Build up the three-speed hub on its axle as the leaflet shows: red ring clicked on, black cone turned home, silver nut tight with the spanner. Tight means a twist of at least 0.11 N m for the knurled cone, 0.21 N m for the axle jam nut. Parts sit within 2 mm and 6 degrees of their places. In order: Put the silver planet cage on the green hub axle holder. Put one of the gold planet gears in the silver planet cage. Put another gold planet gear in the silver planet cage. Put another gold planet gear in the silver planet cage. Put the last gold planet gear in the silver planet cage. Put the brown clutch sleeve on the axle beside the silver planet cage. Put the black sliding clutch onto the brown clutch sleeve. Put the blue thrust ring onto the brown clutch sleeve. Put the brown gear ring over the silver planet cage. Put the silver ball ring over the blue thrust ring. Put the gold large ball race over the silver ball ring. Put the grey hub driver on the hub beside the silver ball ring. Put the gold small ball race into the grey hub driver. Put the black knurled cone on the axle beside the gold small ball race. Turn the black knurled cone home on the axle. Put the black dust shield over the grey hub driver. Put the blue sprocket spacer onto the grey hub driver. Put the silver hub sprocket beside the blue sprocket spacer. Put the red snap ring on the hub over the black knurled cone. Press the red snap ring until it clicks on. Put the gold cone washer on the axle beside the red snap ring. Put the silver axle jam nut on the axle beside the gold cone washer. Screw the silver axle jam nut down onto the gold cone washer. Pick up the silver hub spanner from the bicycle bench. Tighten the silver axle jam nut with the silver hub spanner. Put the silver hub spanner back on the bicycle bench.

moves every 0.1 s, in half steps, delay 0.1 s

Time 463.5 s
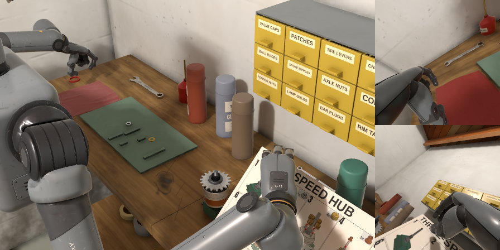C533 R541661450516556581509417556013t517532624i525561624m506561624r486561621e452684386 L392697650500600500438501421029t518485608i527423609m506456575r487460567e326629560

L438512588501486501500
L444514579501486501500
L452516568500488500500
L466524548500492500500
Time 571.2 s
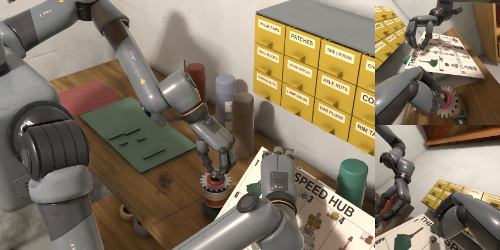C533 R541662450516556581509417556013t517532624i525561624m506561624r486561621e452684386 L510683479500600500419500559010t517466623i525438625m506442624r487458557e432593549

L499500499501540501500e501538516
L497500500501540501500e499578535
L497500500500540503500e499586530
L497500500501542501500t501491498i500506498m500503499e503588517
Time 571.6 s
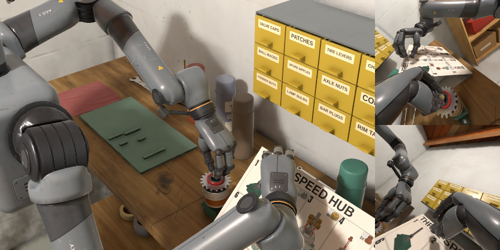C533 R541661450516556581509417555013t517532624i525561624m506561624r486561621e452684386 L510683479500600500442500581010t517467623i525439625m506442624r486458556e433598550

Re499498501 L497500500501560501500t501493498i500505498m500502499e508606500
L499500501501582501500e525600469
L497500500499574501500t500496499i500503499m500501499
L497500500500538500500t499500500i500501500m500501500
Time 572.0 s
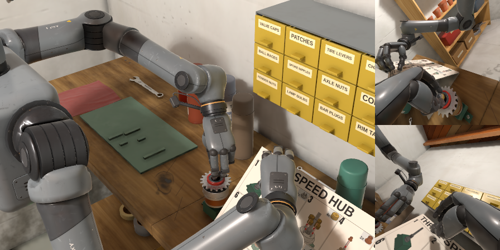C533 R541662450516556581509417556013t517532624i525561624m506561624r486561621e452685386 L510683479500600500484500599010t517467623i525439625m506442624r486458556e436619549

Lt500501500i500499500m500499500
Lt500501499i500498500m500498500
L496500501t500502500i500498500m500497500
Lt500503500i500497500m500497500
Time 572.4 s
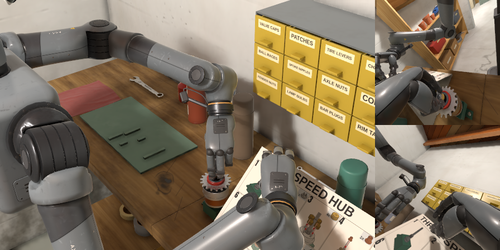C533 R541662450516556581509417555013t517532624i525561624m506561624r486561621e452685386 L510683479500600500501500600013t516469623i525438625m506441624r486458556e438622546

Lt500503500i500497500m500496500
Lt500501500
Lm500497500
Li500499500m500498500r500501502
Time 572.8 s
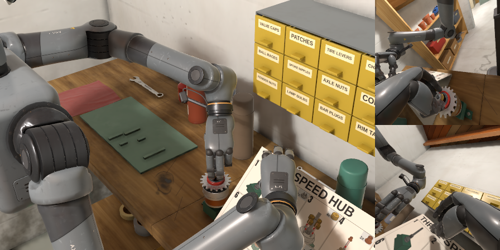C533 R541662450516556581509417555013t517532624i525561624m506561624r486561621e452685386 L510683479500600500501500600020t516471623i525434625m506437624r486458556e437622546

Lr500501505
Lt500501500r500502507
Lr500502506
Li500501499r500501505
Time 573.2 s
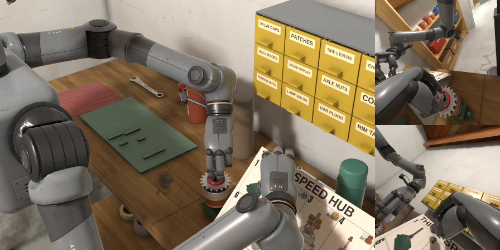C533 R541662450516556581509417556013t517532624i525561624m506561624r486561621e452685386 L510683479500600500501500600021t516471623i525434625m506435624r487459561e437622546

hold
L500500500500478500500i500501500r500499502
L501500501500442500500
L500500500500420500500r500500501e472440543
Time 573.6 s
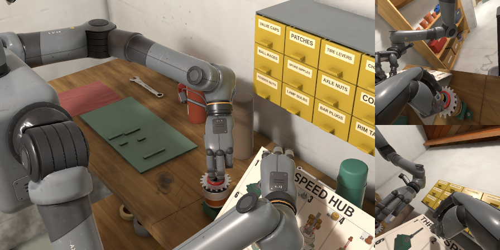C533 R541662450516556581509417555013t517532624i525561624m506561624r486561621e452685386 L510683479500600500494500600021t516472623i525435624m506435624r487460566e437621548

L496498499499424499500
L496498499499436499500
L497500497499440499500e493434499
L500500497499440499500
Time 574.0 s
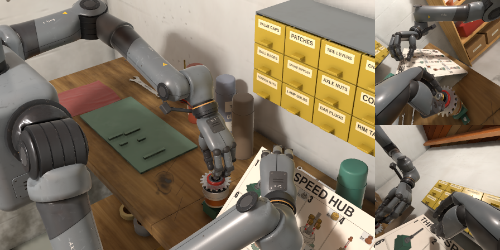C533 R540661450516556581509417556013t517532624i525561624m506561624r486561621e451684386 L510683479499600501443499582021t516472623i525435625m506435624r487460567e432609554

L497500497499440499500
L497500497497436500500
L500500500499432499500
L501500499499416499500e516532487
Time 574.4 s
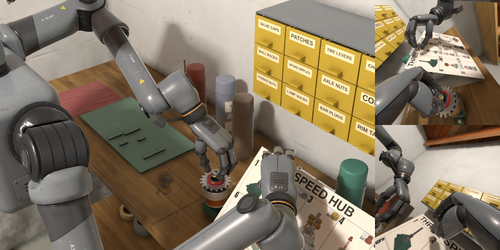C533 R541662450516556581509417555013t517532624i525561624m506561624r486561621e452685386 L509683479499600500412499548021t516472623i525435625m506435624r487460567e431605555

L503500497500400500500
L504500496500392500500
L503500497500390500500e549522433
L501500499501390499500
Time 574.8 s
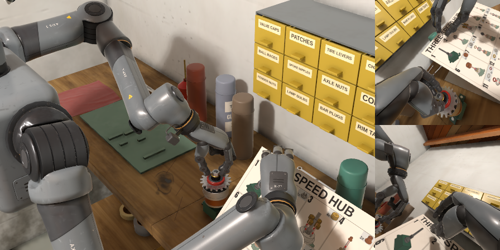C533 R541662450516556581509417556013t517532624i525561624m506561624r486561621e452685386 L510683478500600499402499478021t516472623i525435625m506435624r487460567e436613548

L500500500503390500500e545528412
L499502499501390501500e541514405
L500500497501398501500e537478404
L500498497501436501500
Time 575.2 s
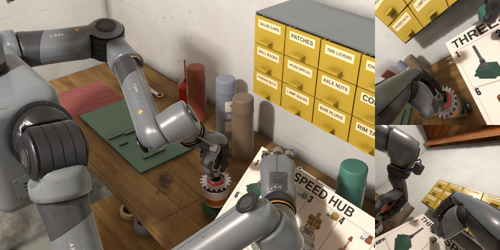C533 R541662450516556581509417556013t517532624i525561624m506561624r486561621e452684386 L510683479501600499450500413021t516472623i525435625m506435624r487460567e446617530

L497498497501476501500e508488475
L496500501
Lt501498500i500503500m500502500
Lt501496500i499505500m500504500
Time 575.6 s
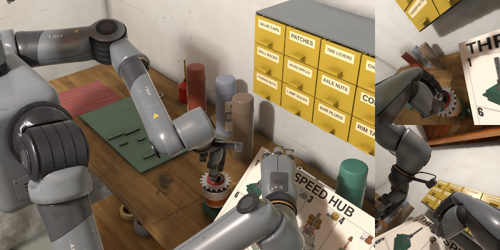C533 R541661450516556581509417555013t517532624i525561624m506561624r486561621e452684386 L510683478501600500477500403021t516472623i525435625m506435624r487460567e448613522

Li499505500m500504500
Lt500497500i500501499m500504500
Lt500497500i500500499m500505500
Lm500502500
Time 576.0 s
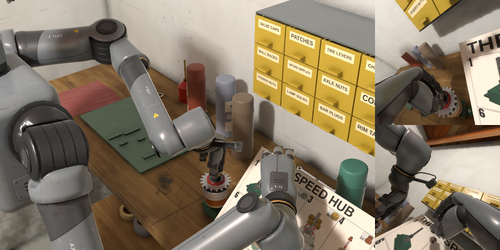C533 R541662450516556581509417555013t517532624i525561624m506561624r486561621e452684386 L510683478500600500477500403014t517468623i525438625m506439624r487460567e448613522

Lt500501500i500501500m500500499
Lt500497499i500503500m500501499r500500499
Lt500493498i500505499m500503498r500500497
Lt500494498i500504499m500503499
L500500500500508500500i500504499m500503499r500500497
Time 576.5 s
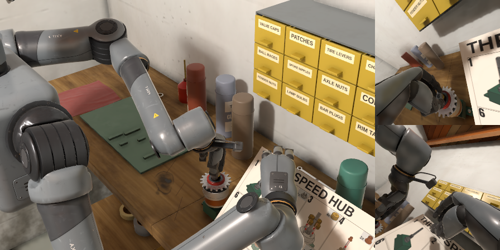C533 R541662450516556581509417556013t517532624i525561624m506561624r486561621e452684386 L510683478500600500477500403012t517467623i525438625m506440624r487460566e448613522

L500498500500546500500r500500497
L499498501500588500500m500503499r500500497
L499498501500608500500t501495499m500504499r500500497e466462585
L497498500500610500500t501493499i500504499r500500497
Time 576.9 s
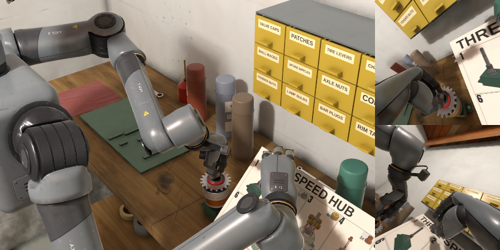C533 R541662450516556581509417555013t517532624i525561624m506561624r486561621e452684386 L510683478500600500446500416011t517467623i525438625m506440624r487460562e446611530

L499498499499608501500t501492498e455474579
L499500499499608501500t500492498i500505499m500504498r500499498
L497500500500610500500r500499498e456480558
L497498500500606500500
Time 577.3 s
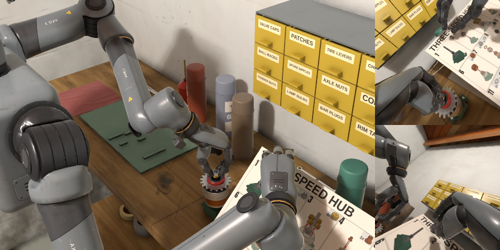C533 R541662450516556581509417555013t517532624i525561624m506561624r486561621e452685386 L510683479500600500401500484010t518466623i525438625m506441624r487460559e437605547

L499498496499584501500r500499499
L499498493497562500500e492466500
L497500494500552500500t500492498i499509497m500504499r500499499e501446479
L496498496500550500500
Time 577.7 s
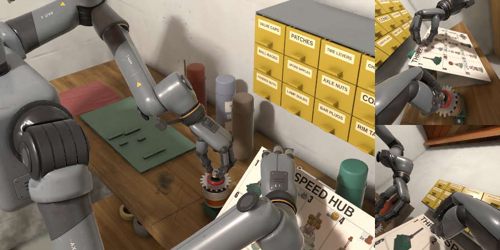C533 R541662451516556581509417556013t517532624i525561624m506561624r486561621e452684386 L510684479500600500412500547010t517466623i525437625m506441624r487458557e432598552

L499498496500546500500e511460466
L499498496500542500500e506510497
L497498497500540500500e500562528
L497500497501542501500t502490497i500506499r500499500e497584534
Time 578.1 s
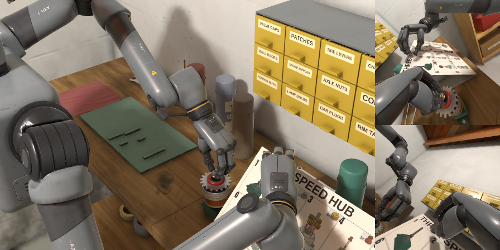C533 R541662450516556581509417555013t517532624i525561624m506561624r486561621e452684386 L510683479500600500433500575010t516467623i525439625m506442624r486458556e433592547

L497500497500542503500e499588524
L497500497500550503500e506598508
L497500497503572503500e518610482
L494500497501584501500t500493498i500505498m500501499
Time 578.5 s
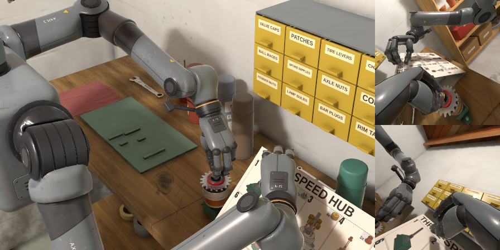C533 R541662450516556581509417556013t517532624i525561624m506561624r486561621e452684386 L511683479500600500462500592010t517467623i525438625m506443624r486457556e434611552

L493500499499554501500t500499500i500501500m500499500
Lt500501500i500499500
Lt500502500i500498500m500498500
L494500500501500501500t500502500i500497500m500498500
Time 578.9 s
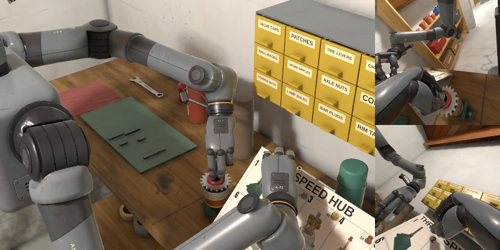C533 R541662450516556581509417556013t517532624i525561624m506561624r486561621e452684386 L510683479500600499501501600011t517468624i525437626m506442624r486457556e437622547

Lt501502500i500497500m500497500
Lt501504500i500496500m500496500
Lm500495500
Lt500501500m500497500
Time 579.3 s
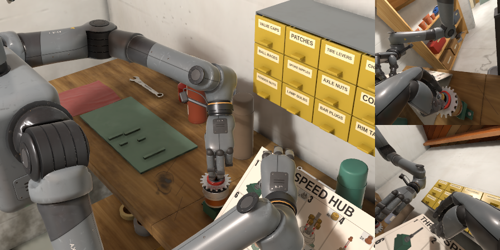C533 R541662450516556581509417556013t517532624i525561624m506561624r486561621e452684386 L510683479500600500501500600017t517470623i525434625m506439624r486457556e437622546

Li500500499m500498501r500502504
Lt499500500i500501500m500498501r500501505
Lr500501505
Li500501500r500501506
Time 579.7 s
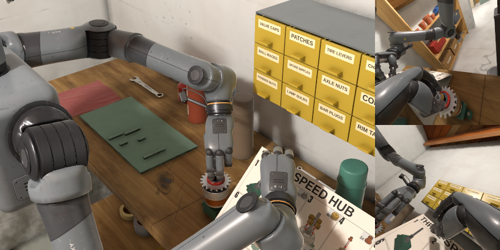C533 R541662450516556581509417556013t517532624i525561624m506561624r486561621e452684386 L510683479500600500501500600021t517472623i525433625m506435625r487458559e437622546

hold
Lr500501504
L500500500500492500500
L500500500500458500500
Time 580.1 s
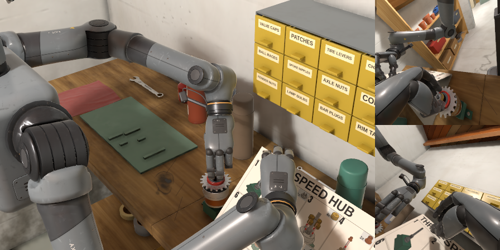C533 R541662450516556581509417556013t517532624i525561624m506561624r486561621e452684386 L510683479500600500501500600021t517472623i525434625m506434625r487459565e437622546

L500500500500424500500r500500501e469448545
L497498500499420499500
L496498499499432499500e482430518
L497500497499438499500
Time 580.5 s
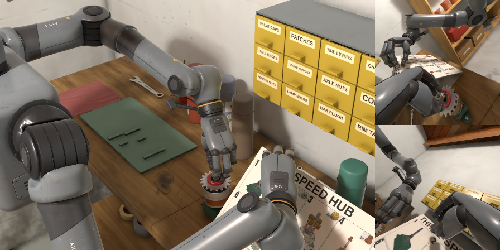C533 R541661450516556581509417556013t517532624i525561624m506561624r486561621e451684386 L510683479499600501457499590021t517472623i525434625m506434625r487460567e433613553

L500500497499440499500e496444496
L497500497497440500500
L496502499497438500500
L499502499499436499500
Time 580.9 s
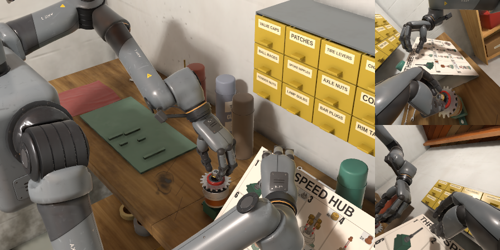C533 R541662450516556581509417555013t517532624i525561624m506561624r486561621e452684386 L510683479499600500421499562021t517472623i525434625m506434625r487459567e431603554

L501500499499424499500e511532491
L503498497500406500500
L503498497500394500500
L501498496500388500500e548524435
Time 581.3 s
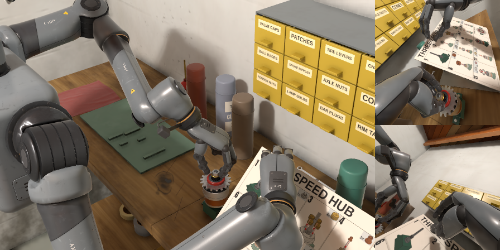C533 R540662451516556581509417556013t517532624i525561624m506561624r486561621e452685386 L510683479499600499400499508021t517472623i525434625m506434625r487459567e433610552

L501500499501388499500
L501500499501390499500
L501500499501390501500e542524407
Re500496500 L500502500500390503500e538488399
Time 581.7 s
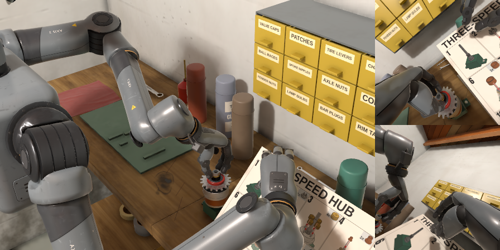C533 R541662450516556581509417556013t517532624i525561624m506561624r486561621e452685386 L510683478501600499427500431021t517472623i525434625m506434625r487459567e443616537

L499502499501418501500e525470421
L497500497501464501500
L497496500501492501500
Li500501500m500501500
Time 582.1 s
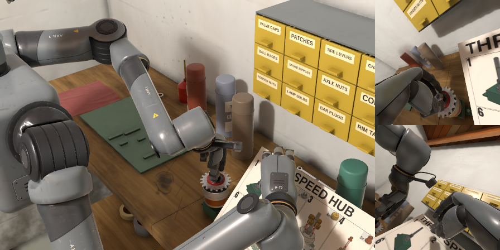C533 R541662450516556581509417555013t517532624i525561624m506561624r486561621e452684386 L510683478501600500476500403021t517472623i525434625m506434625r487459567e448614522

Lt500495500i499505500m500506500
hold
Li499506500m500506500
Lt500496500i500501500m500506500
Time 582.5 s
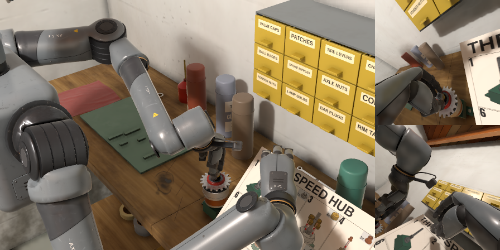C533 R541662450516556581509417556013t517532624i525561624m506561624r486561621e452684386 L510683478500600500477500403015t517469623i525437625m506439625r487459567e448614522

L500500500t500498500m500506499
Lt500501500m500507499
Lt500499500i500503499m500505499
Lt501494499i500505499m500503499r500500499
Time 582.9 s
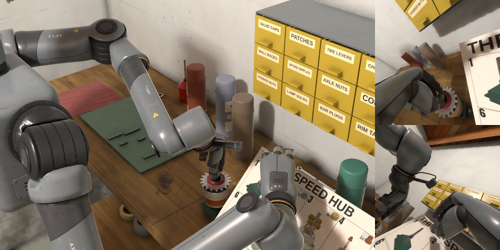C533 R541662450516556581509417556013t517532624i525561624m506561624r486561621e452684386 L510683478500600500477500403012t517468624i525437625m506443625r487459567e448614522

Lt501489497i499506498m500504497r500500497
Lt501487496i499507498m500505497
L500502497500528500500t501490497i500506498r500500497
L500500500500574500500t501493498i500505499m500505498r500500497
L500500500499602499500t500492498i500506499r500500497e471464581
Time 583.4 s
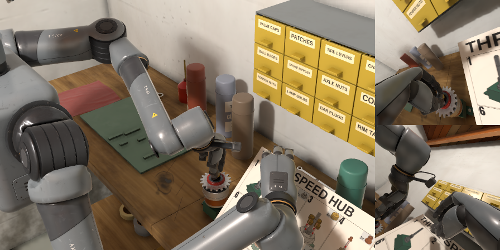C533 R541662450516556581509417555013t517532624i525561624m506561624r486561621e452684386 L510683478500600501469501405010t517466623i525438625m506443625r487459564e448613524

L501500499500610500500t499491497i499507498m500505497r500500497
L501500499500610500500t498489497i499508498m500504498r500500497e456466581
L503498497499610501500
L500498494499612501500i499509497r500499497
